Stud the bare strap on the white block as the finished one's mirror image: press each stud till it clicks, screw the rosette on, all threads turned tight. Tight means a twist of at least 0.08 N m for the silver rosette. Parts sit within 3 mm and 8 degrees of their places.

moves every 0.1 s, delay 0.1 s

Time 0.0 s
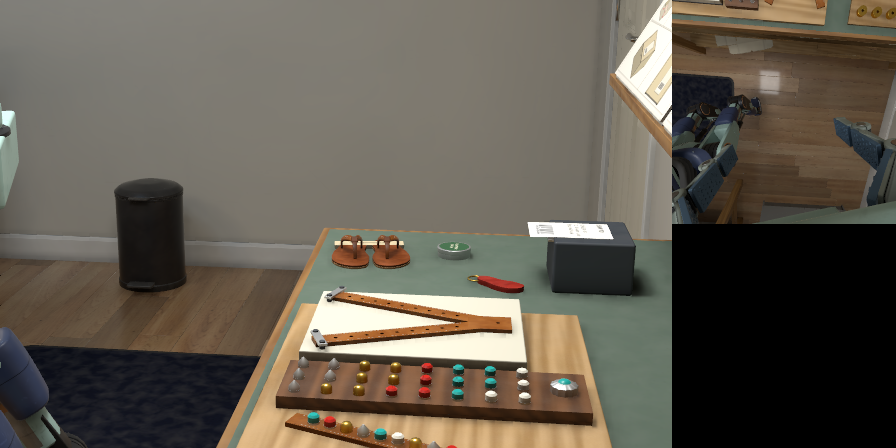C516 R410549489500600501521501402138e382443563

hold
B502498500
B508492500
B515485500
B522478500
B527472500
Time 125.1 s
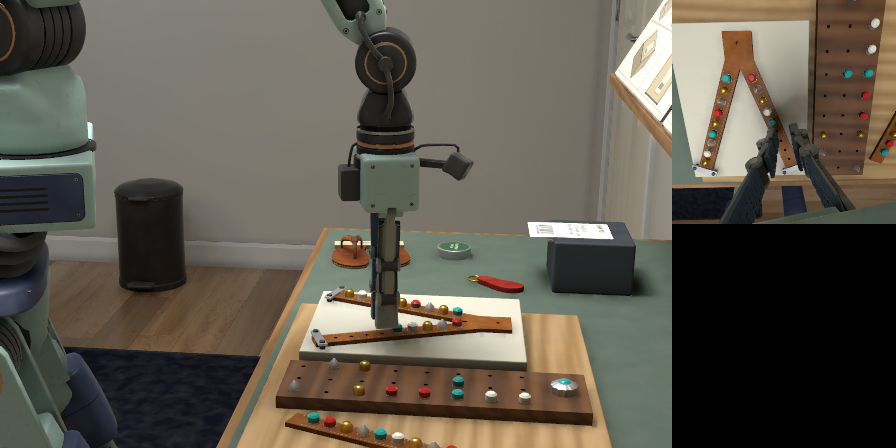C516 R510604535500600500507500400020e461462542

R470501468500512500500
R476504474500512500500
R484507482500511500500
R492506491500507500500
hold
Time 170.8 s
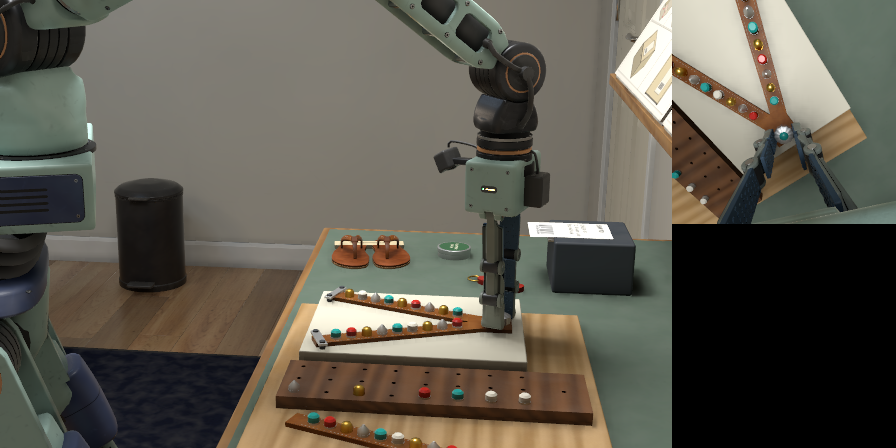C516 R548608550500600500547500588027e477491528

hold
R500500500500511500500
R500500500500524500500
R500500500500537500500
R500500500501546500500
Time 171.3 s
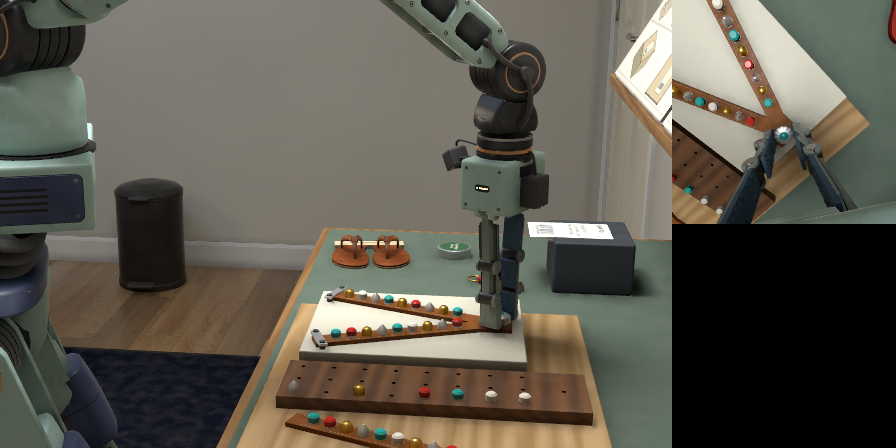C516 R548608550500600500567500574027e477490529

R500500500501551500500
R500500500500552499500
R500499500500552499500
R501499500500552499500e502493513
R501499500500552500500
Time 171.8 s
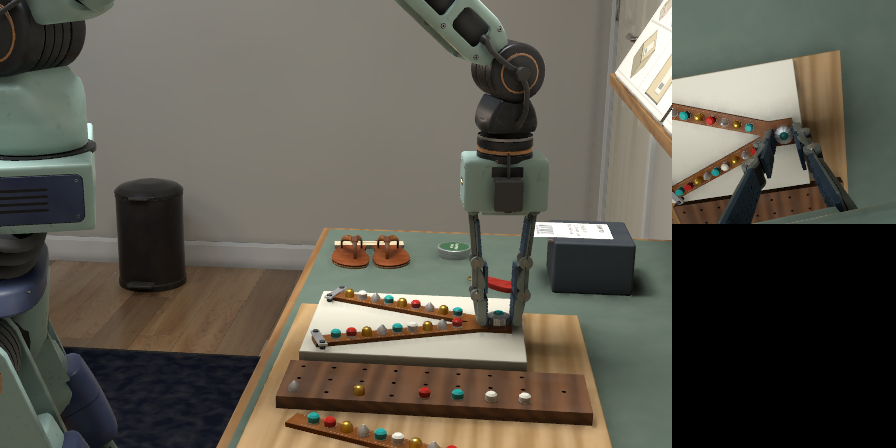C516 R548609550500600500598500478027e479484539

R501499500500552499500
R501499500500552499500
R501499500500552500500
R501499500500552499500
R501499500500552499500
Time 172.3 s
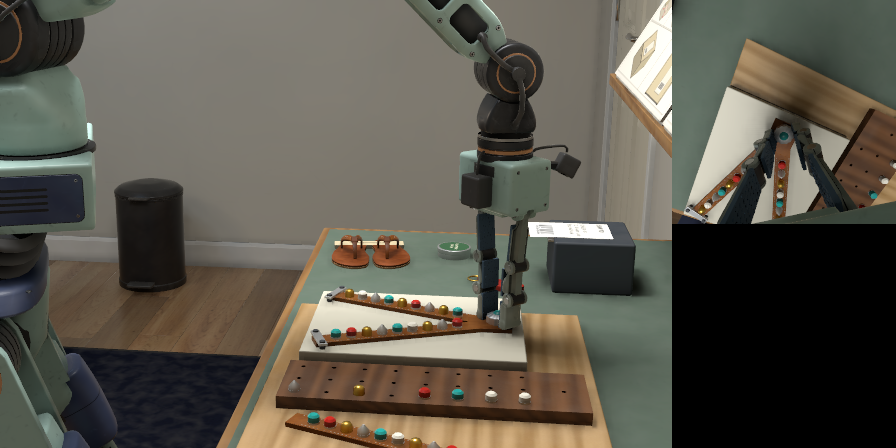C516 R547609550500600500536500407027e481481548

R501499500500552499500
R501499500500552499500
R501499500501552499500
R501499500501552499500
R501499500500552499500
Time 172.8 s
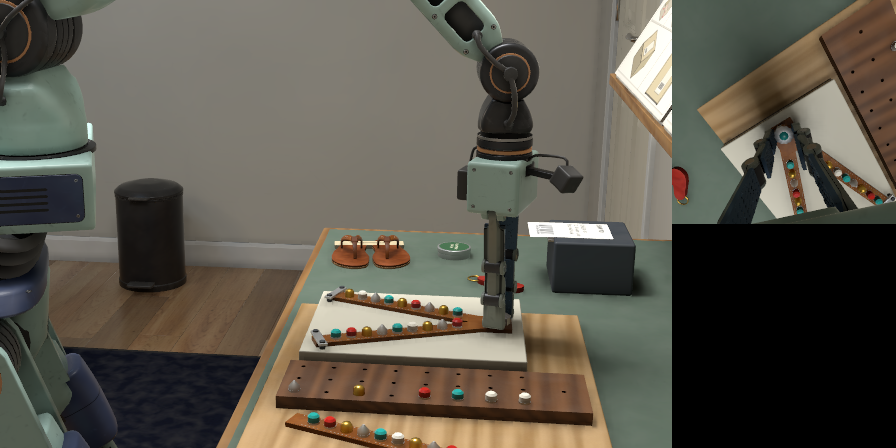C516 R548609550500600500442500418027e482480558

R501499500500552499500
R501499500501552499500e502500513
R501499500501551499500
R501499500500552499500
R500499500500552499500
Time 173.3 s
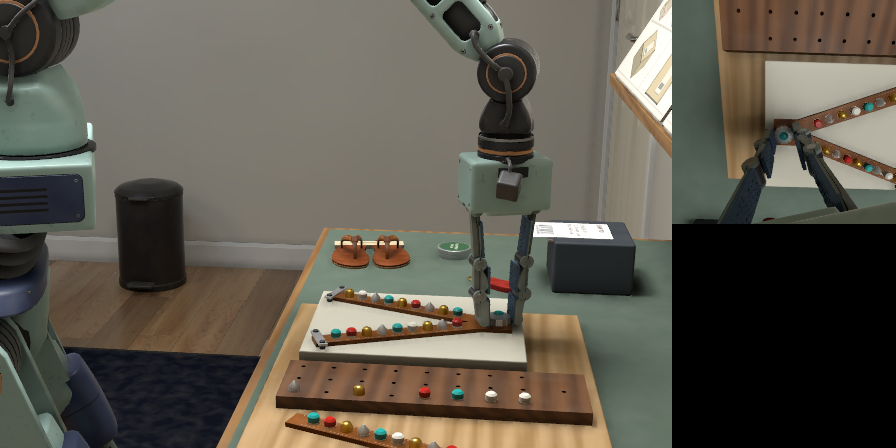C516 R548609550499600500400499503027e484481567

R500499500500552499500
R500499500500552499500
R500499500500552499500
R500499500500551499500
R500499500499541500500
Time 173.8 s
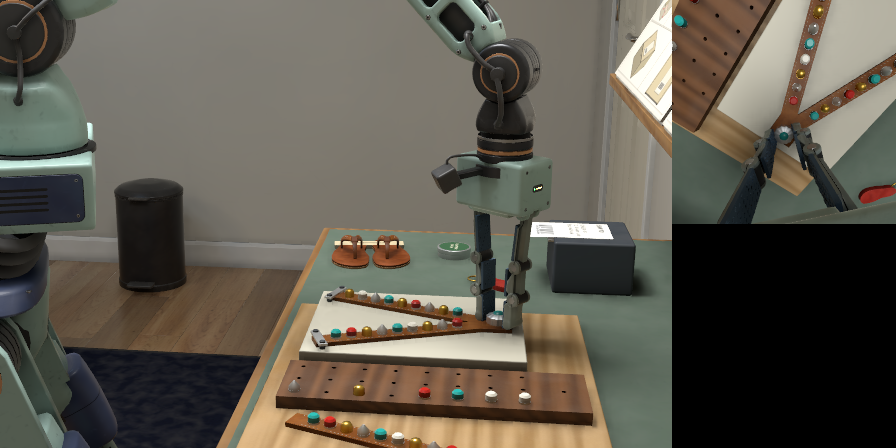C516 R548609550500600501446500584027e485482576

R500499500499529500500
R500498500500516500500
hold
hold
R500498500500500500511
